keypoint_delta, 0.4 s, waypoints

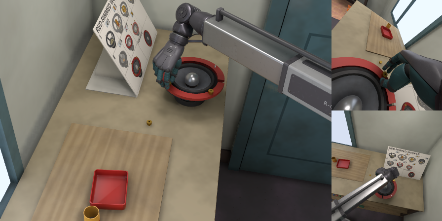R 73 944 1112, 1 100 0, -60 1 -80, 22, tips 15 29 122, 24 66 123, 6 67 123, -8 32 78, -18 32 70. Base. Camera 1059, 5 70 72, 100 -7 0

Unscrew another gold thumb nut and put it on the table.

R501498498521500470478500531t500500500i500499500m500499500r500499499l500500500 B500500500
